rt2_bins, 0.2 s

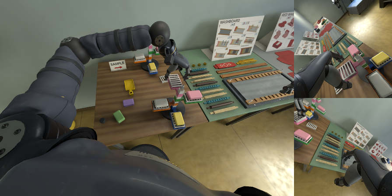R 430 -401 1099, 0 0 -100, 97 25 0, 70, tips 15 4 125, 23 89 126, 6 89 125, -10 40 66, -22 39 59. L 492 -9 1020, -1 1 -100, -38 92 1, 79, tips 15 0 124, 24 -93 126, 7 -94 126, -10 -41 62, -22 -40 56. Base. Head 18 57. Camera 117 20 1379, 51 17 -84, 31 -95 0

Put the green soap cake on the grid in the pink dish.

0 128 128 128 128 128 128 70 128 128 128 128 128 128 128 128 128 128 128 128 128 128 128 106 154 132 128 128 104 30 128 128 128 128 128 128 128 128 128 128 129 129 129 128 129 128 128 128 128 128
